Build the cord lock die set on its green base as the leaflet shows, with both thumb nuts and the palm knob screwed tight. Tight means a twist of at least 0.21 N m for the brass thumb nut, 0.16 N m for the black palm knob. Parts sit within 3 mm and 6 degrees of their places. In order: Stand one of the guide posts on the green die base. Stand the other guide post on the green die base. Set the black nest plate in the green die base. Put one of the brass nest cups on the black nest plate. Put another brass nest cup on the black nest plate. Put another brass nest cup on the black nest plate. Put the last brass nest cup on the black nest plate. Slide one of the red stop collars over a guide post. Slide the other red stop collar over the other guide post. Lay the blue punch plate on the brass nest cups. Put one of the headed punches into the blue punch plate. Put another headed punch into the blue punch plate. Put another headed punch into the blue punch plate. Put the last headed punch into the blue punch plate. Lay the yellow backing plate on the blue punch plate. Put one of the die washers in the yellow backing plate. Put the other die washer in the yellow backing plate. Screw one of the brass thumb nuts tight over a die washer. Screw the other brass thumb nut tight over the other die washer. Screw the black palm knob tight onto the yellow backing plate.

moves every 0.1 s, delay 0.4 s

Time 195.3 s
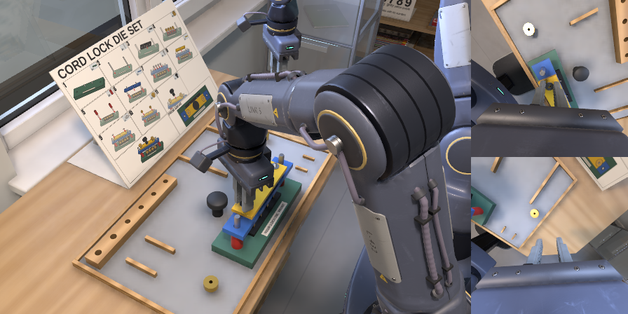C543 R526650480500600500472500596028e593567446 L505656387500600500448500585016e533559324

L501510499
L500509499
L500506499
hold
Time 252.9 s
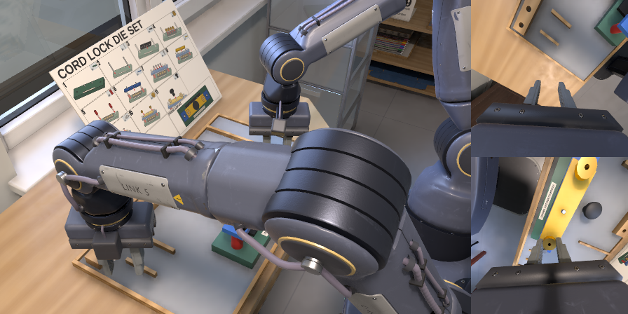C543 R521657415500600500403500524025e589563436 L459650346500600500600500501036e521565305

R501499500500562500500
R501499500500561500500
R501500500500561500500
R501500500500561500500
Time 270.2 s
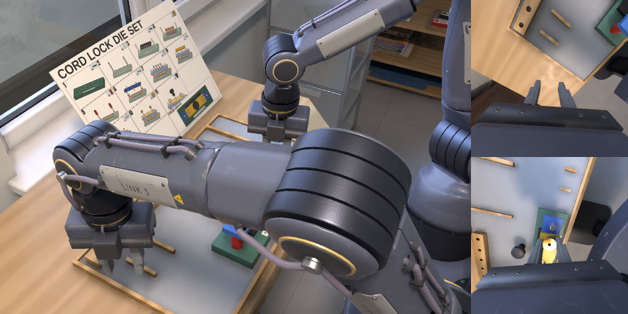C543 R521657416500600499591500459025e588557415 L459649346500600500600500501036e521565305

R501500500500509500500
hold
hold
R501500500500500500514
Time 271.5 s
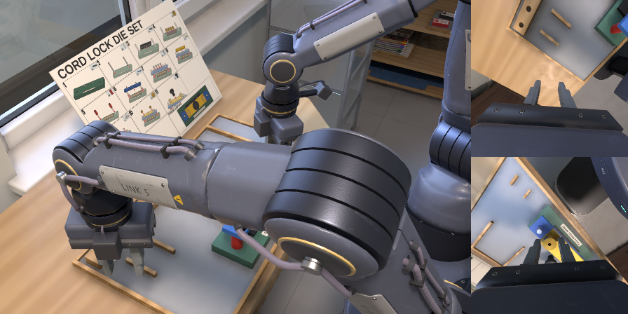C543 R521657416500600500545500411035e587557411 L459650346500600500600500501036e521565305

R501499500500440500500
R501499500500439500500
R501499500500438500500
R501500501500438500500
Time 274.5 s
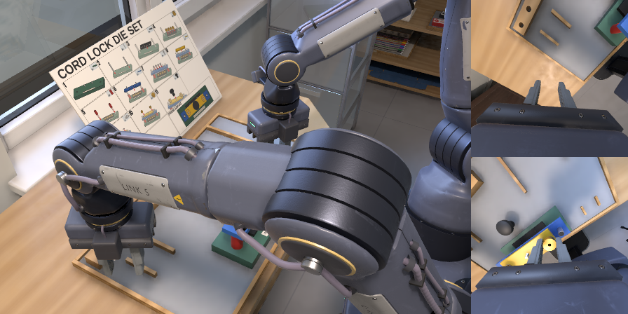C543 R521657416500600500592500540025e588558422 L459649346500600500600500501036e521565305

hold
R501499500500502500500
hold
hold
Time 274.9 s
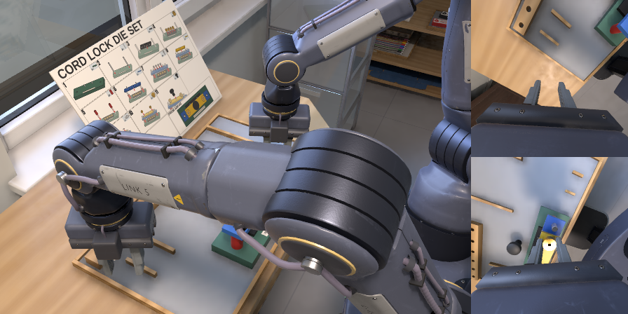C543 R522657415500600500599500486025e588558418 L459649346500600500600500501036e521565305

R501499500500518500500
R501499500500537500500
R501499500500545500500
R501499500501541500500
R500499500501528501500
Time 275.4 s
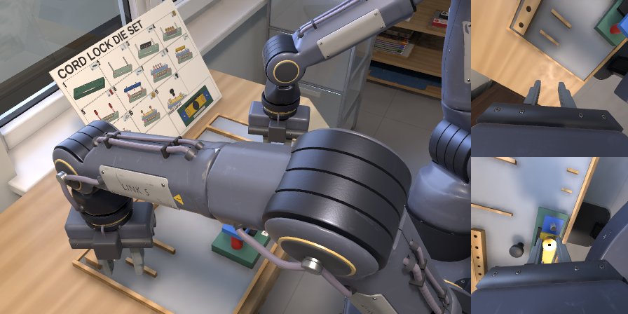C543 R522657415500600500598500482025e588558418 L459649346500600500600500501036e521565305

hold
R501499500500502500500
hold
R501499500
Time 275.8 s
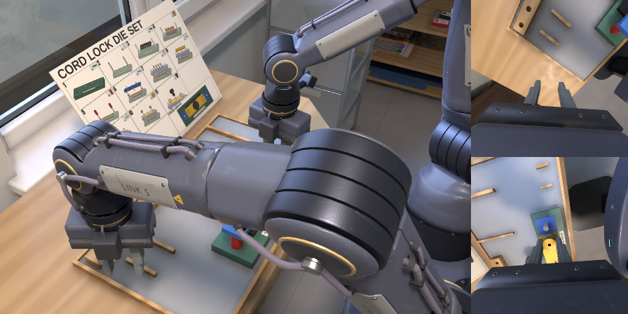C543 R522657415500600500571500429025e588557414 L459649346500600500600500501036e521565305

R501499500500503500500
R501499500500517500500
R501499500500533500500
R501499500500542500500
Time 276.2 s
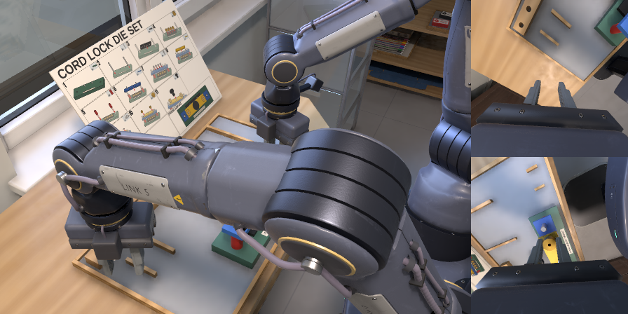C543 R521657415500600500568500427025e588557414 L459650346500600500600500501036e521565305

R501499500500540500500e498500482
R501499500501527501500
hold
hold
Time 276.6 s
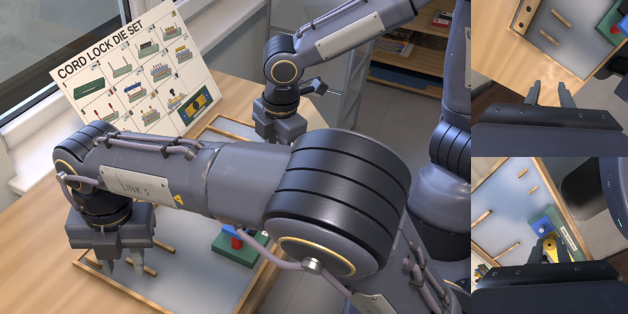C543 R521657415500600500542499409025e587557410 L459650346500600500600500501036e521565305

R500499501500501500500
hold
hold
R501499500501501501515
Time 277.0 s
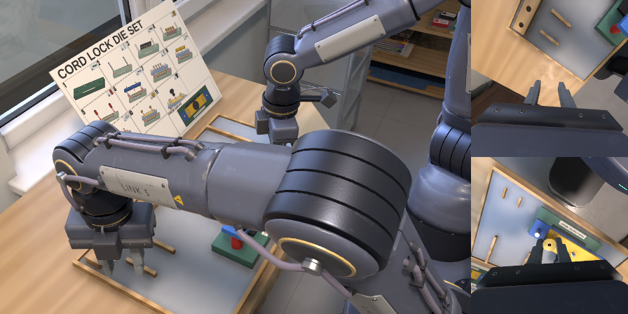C543 R522657415500600500513500401026e587557407 L459649346500600500600500501036e521566305

R501499500501501501510
hold
R501499501500500500500
hold
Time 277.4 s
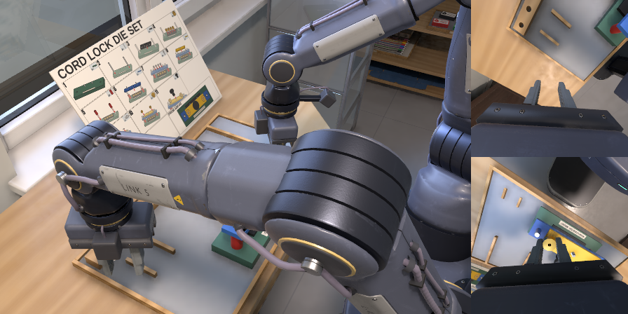C543 R522657415500600500512499401025e587557407 L459649346500600500600500501036e521566305

hold
R501500500500498500500
R501500500500485500500
R501500500500468500500
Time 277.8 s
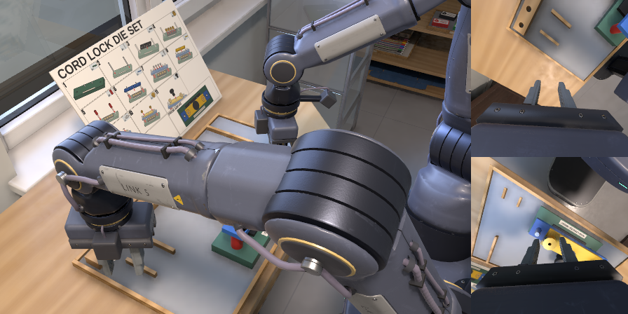C543 R521657415500600500512500401036e587557407 L459650346500600500600500501036e521566305

R501499500500453500500
R501499500500444500500
R501499500500440500500
R501499500500439500500
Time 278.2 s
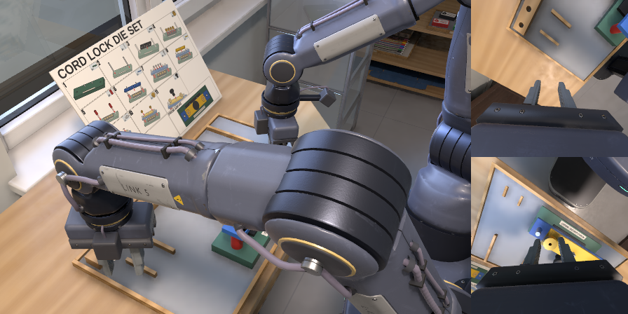C543 R521657415500600500527500404035e587557409 L459650346500600500600500501036e521566305

R501499500500440500500
R501499500499439500500
R501500500499439500500
R501500500500440500500
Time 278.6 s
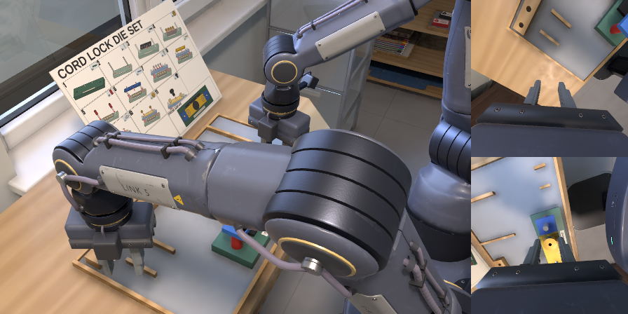C543 R521657415500600500588500453035e588557416 L459650346500600500600500501036e521566305

R502499500500449500500
R502499500500458500493
R501499500500476500500
R501500500500492500493
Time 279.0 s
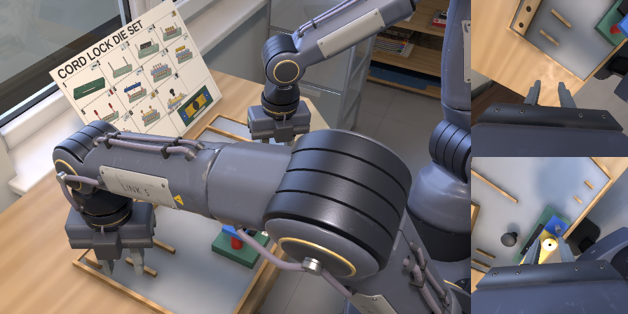C543 R521657415500600500592500539035e588558422 L459650346500600500600500501036e521566305

R501500500500499500493
hold
R501500500500501500493
hold
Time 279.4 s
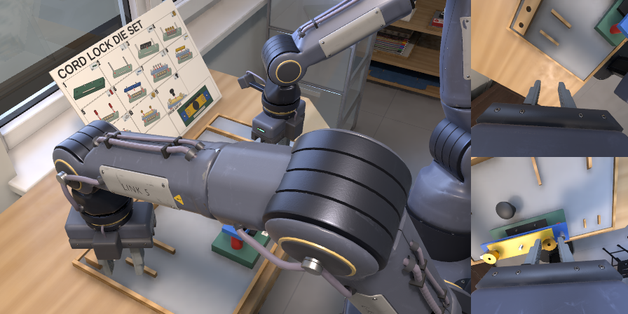C543 R521657415500600500562500579028e589559424 L459649346500600500600500501036e521566305

R501500500500500500493
R501500500500504500500
R501500500500521500500
R501500501500538500500
R500500501500531500500
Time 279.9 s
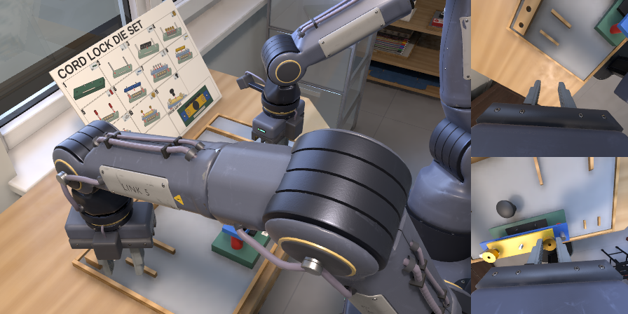C543 R521657415500600500562500579025e589559424 L459649346500600500600500501036e521566305

hold
hold
hold
R501500500501523501500
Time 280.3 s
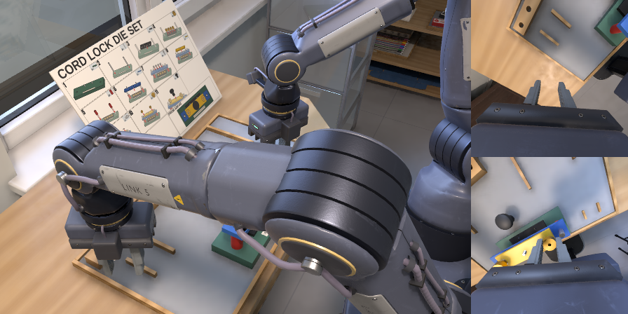C543 R521657415501600500585500552026e588558422 L459649346500600500600500501036e521566305

R501500500501540501500
R501500500500532501500
R500500500500513501500
R500500500500504500500
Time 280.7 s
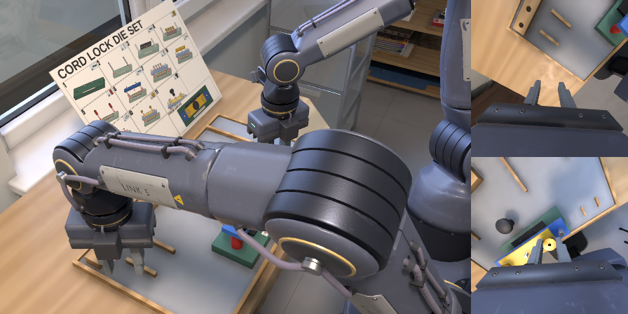C543 R521657415501600500591500541026e588558421 L459650346500600500600500501036e521566305

hold
hold
R501500500500501501515
R501500500500501501509
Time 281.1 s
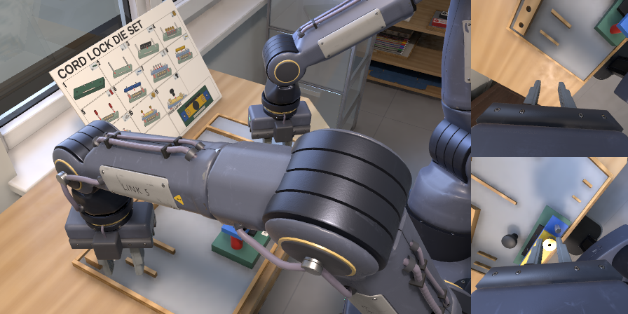C543 R521657416500600500599500515026e588558419 L459649346500600500600500501036e521566305

hold
hold
hold
hold
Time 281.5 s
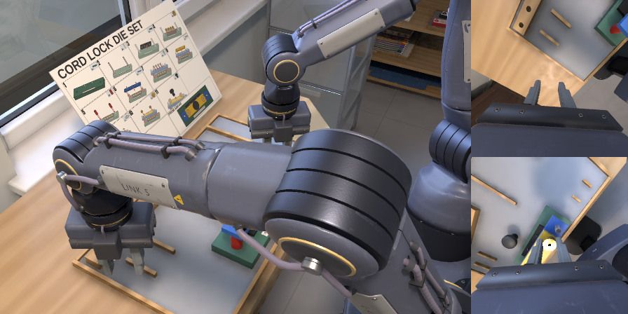C543 R521657416500600500599500514026e588558420 L459649346500600500600500501036e521566305

R501498500 L502498500500499500500
R501491500 L505492503500495500500
R501484501 L510487508500489500500
R503481504 L520489517500474500500
R507483511 L531494526500460500500
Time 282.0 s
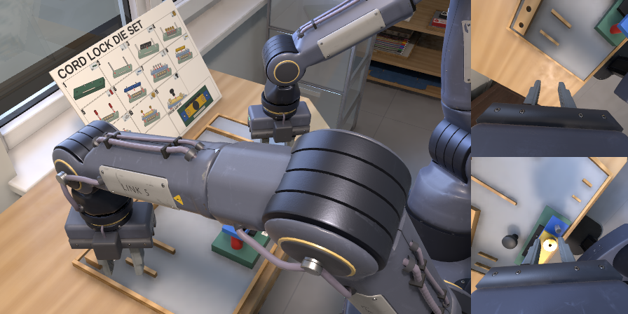C543 R521657416500600500599500514035e588558420 L459649346500600500600500502036e521566305

R516489527 L539498533500450500500
R524496542 L542499536500445500500
R530500553 L543499537500444500500
R532500558 L543499536500444500500
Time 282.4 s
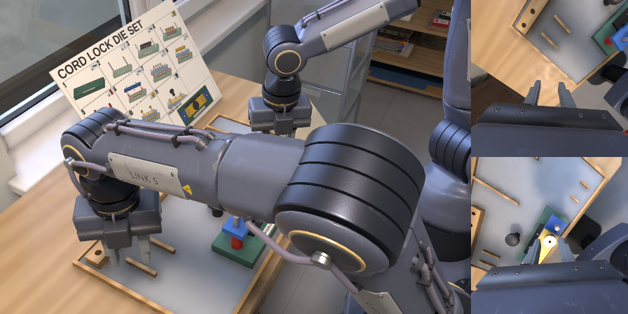C543 R522651417500600500599500514035e593557421 L464646351500600500596500528036e525563306

R534500559 L542499536500443500500
R534499559 L542500536501443500500
R531499554 L540500534501446500500
R528499549 L538501531501450499500
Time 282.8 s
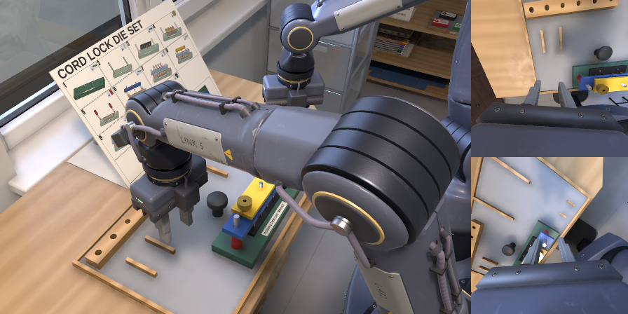C543 R532650435500600500599500514035e604557427 L481646366499600500548501588036e530560310

R520500536 L530504525501460499500
R512500520 L520509516500473500500
R504499506 L509511506500487500500
L503510501
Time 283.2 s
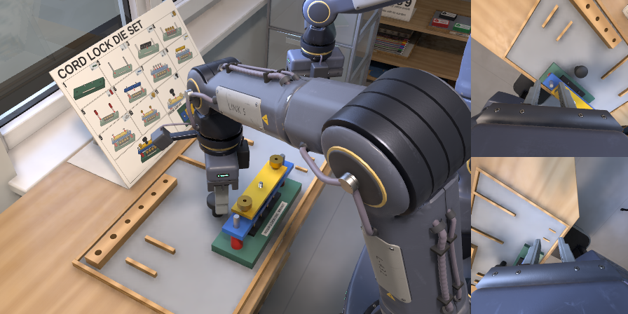C543 R545650459500600499599501514035e611558431 L499646381499600500471500596036e534559318

L500506499
L500502499
hold
hold
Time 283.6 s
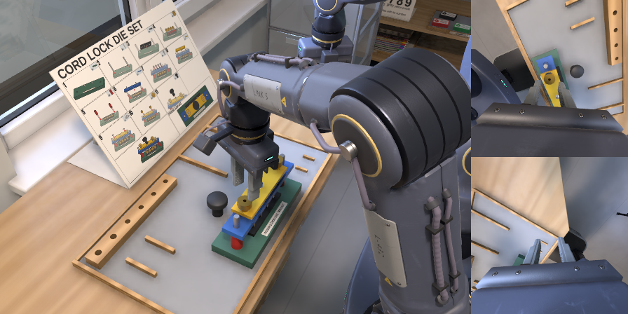C543 R550650467500600500599500514035e611558431 L506650387500600499441500580036e535559322

hold
hold
L500499499
L500499498
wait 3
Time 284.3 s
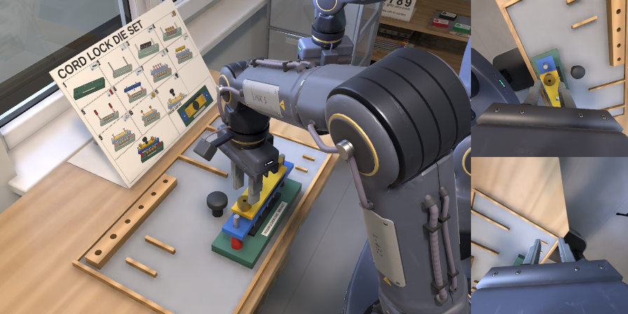C543 R550650467500600500599500514035e611558431 L506651387500600500441500581036e535559322

L500502499
L500506499
L500511499
L500515499
L500513498
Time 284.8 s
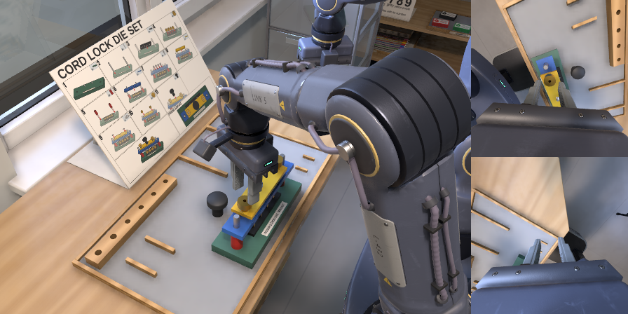C543 R550650467500600500599500514035e611558431 L506651387500600500441500581036e535559322

L500508499
L500503499
hold
hold
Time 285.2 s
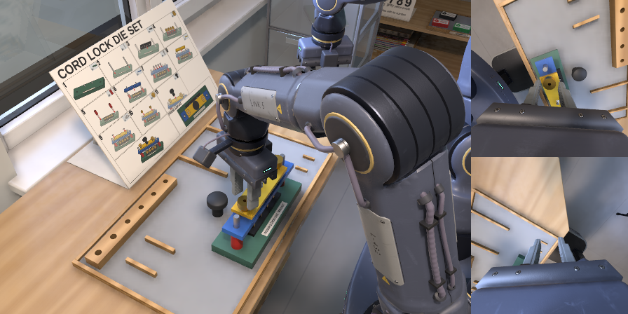C543 R550650467500600500599500514035e611558431 L505656387500600500441500581036e533559324

L501499499500500500493
hold
L501499499501500500493
hold
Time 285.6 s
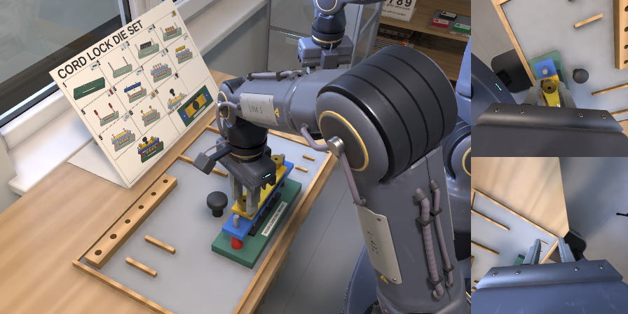C543 R550650467500600500599500514035e611558431 L505657386500600500441500581036e533559325

L500500499500500500493
L500499499500500500493
hold
L501499499500499500493
L501500499500500500493
L501500500500500500500
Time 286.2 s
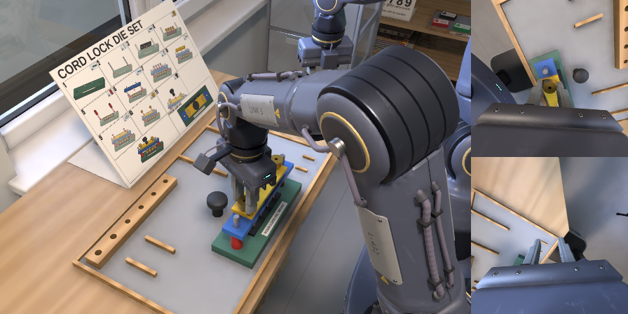C543 R550650467500600500599500514035e611558431 L505657386500600500441500581029e533559324

L501500500500500500493
hold
hold
L501500500500512501500
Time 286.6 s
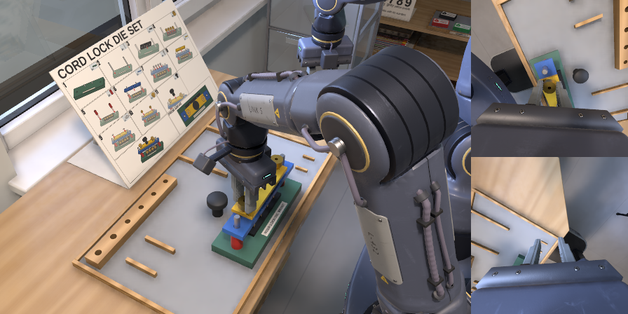C543 R550650467500600500599500514035e611558431 L505657386500600500441500580026e533559324

L501500500500527501500
L501500499500542500500
L501500499500552499500
L501500499500558500500
L501500499500558500500
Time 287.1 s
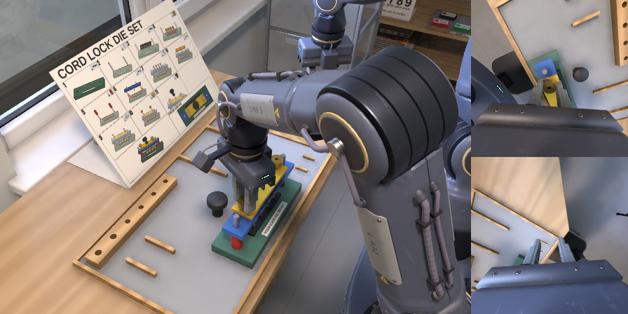C543 R550650467500600500599500514035e611558431 L505657387499600500455500589026e533560324

L501500499499557500500
L500500499499556500500
L500500499500558500500
L501500499501556500500
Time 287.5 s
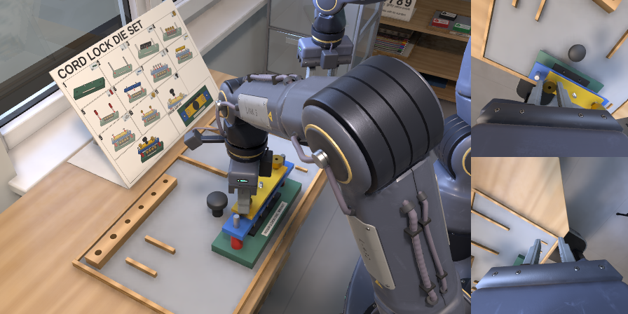C543 R550650467500600500599500514035e611558431 L505657387500600501531500595026e529561322

L501500499500547500500
L501500499500534500500
L501500499500519500500
L501500499500508500500
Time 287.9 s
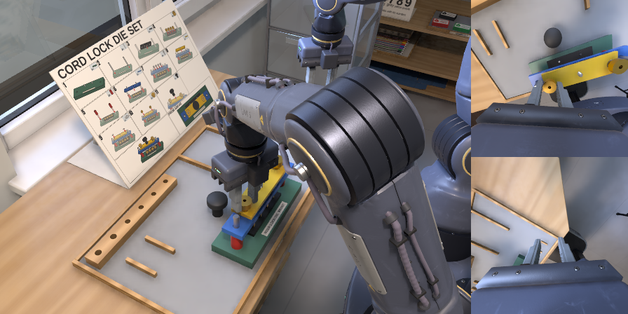C543 R550650467500600500599500514035e611558431 L505657387500600500591500542026e525563320

hold
hold
L501499500500501500514
L501499500500501500508
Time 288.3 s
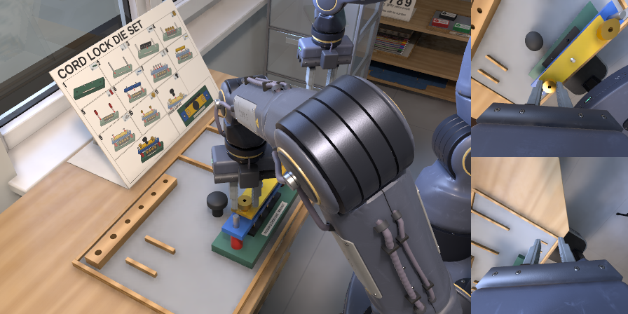C543 R550650467500600500599500514035e611558431 L505657386500600500599500512027e524563319

hold
hold
L500496499
L500489499
L500486500500498500522
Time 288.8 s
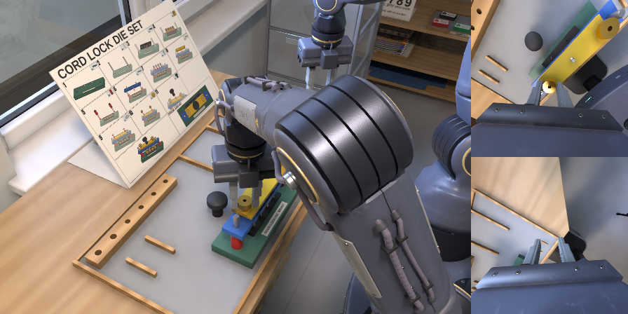C543 R550650467500600500599500514035e611558431 L505657387500600500599500512037e524563319

L499487502500494500500
L495492506500484500500
L491496511500470500500
L488499516500459500500
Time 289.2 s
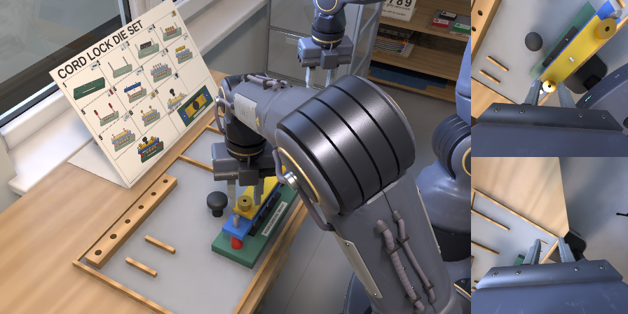C543 R550650467500600500599500514035e611558431 L505654387500600500599500512035e525563318

L487500518500452501500
L486500519500449501500
L485501519501449500500
L485508518501450500500
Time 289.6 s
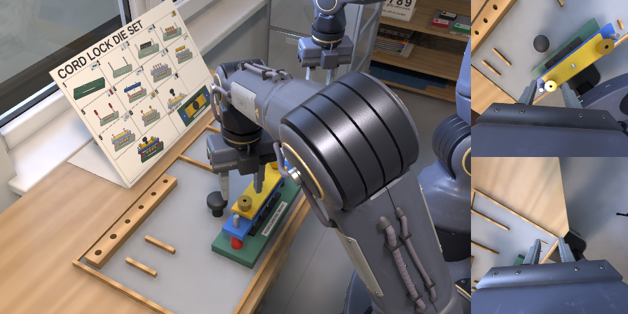C543 R550650467500600500599500514035e611558431 L502652390500600500591500542057e524563323

L486518518500451500500
L489526516500460501500
L492531511501471501500e491511522
L495528505501484500500
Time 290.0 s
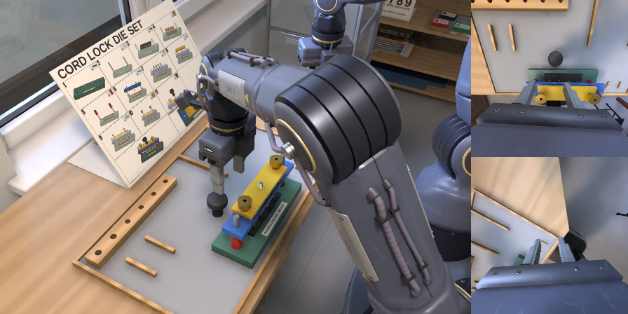C543 R550650467500600500599500514035e611558431 L496652399500600500539500592057e524565333

L498519501501494500500
L500508499
hold
L501499499500500500500
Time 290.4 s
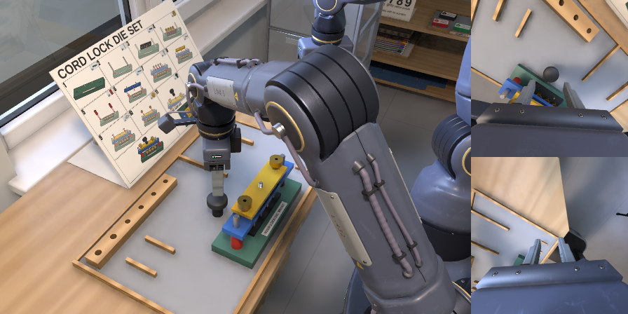C543 R550650467500600500599500514035e611558431 L492664405500600500488500599057e521569342

hold
hold
L501503500
L501508500
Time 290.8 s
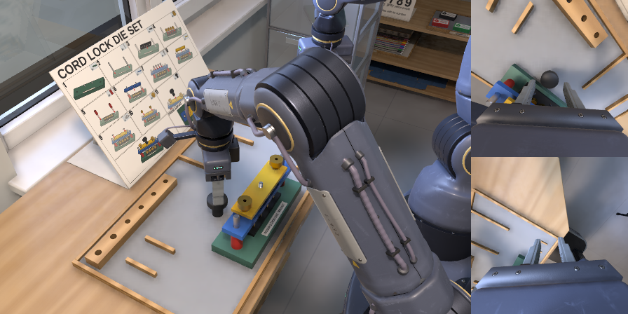C543 R550650467500600500599500514035e611558431 L491667405500600500485500599057e520570343

L501517499
L501522499
L500519499
L500512499
L500505499
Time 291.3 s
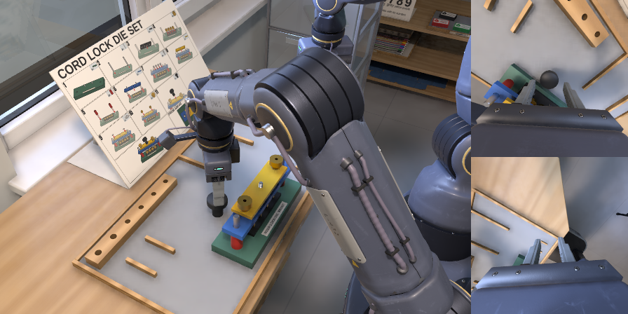C543 R550650467500600500599500514035e611558431 L492670405500600500485500599057e520571345

hold
hold
L501499499500500500460
L501499499500500500460
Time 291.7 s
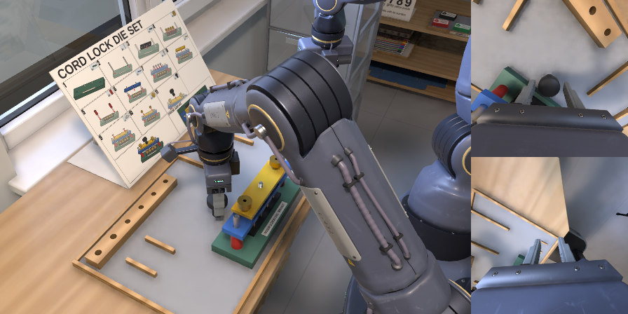C543 R550650467500600500599500514035e611558431 L492677405500600500485500599057e518573347

L500499499500500500460
L500499499500500500460
L500499499500500500460
L501499499500500500490
L501499499500500501490
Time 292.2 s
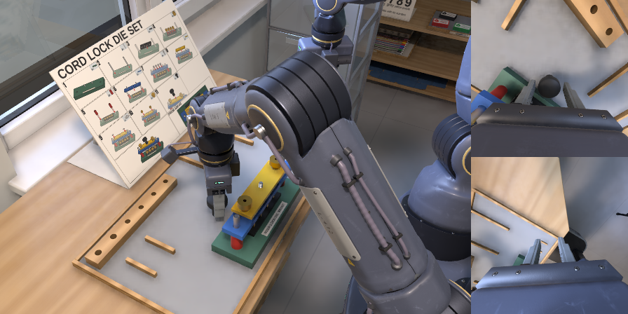C543 R550650467500600500599500514035e611558431 L492677405500600500485500599047e518573347

L501499499500500501490
hold
hold
hold
hold
